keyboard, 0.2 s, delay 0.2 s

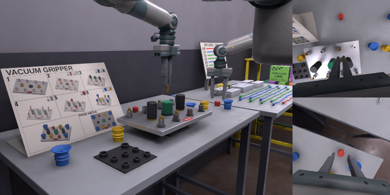R 411 286 1346, 0 100 0, 86 0 -50, 52. L 88 162 1042, 0 100 -2, 68 1 74, 10. Base. Camera 340, 0 21 98, 100 0 0

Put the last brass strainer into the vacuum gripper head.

L> d8 f12 w21 x10
